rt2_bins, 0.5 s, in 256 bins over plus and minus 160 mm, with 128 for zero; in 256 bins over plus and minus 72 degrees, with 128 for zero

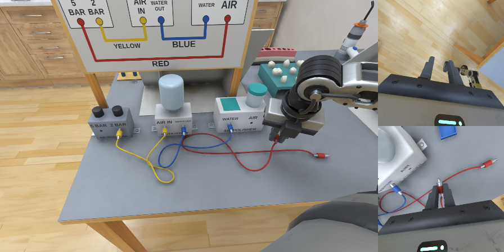R 286 -393 920, 15 -16 -97, -72 -69 0, 14. L 429 400 1021, 10 0 -99, 0 -100 0, 33. Base. Head -27 46. Camera 112 -37 1292, 62 -32 -72, -46 -89 0

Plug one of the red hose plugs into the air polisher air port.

0 160 152 115 128 128 165 254 128 128 128 128 128 128 179 128 128 128 128 128
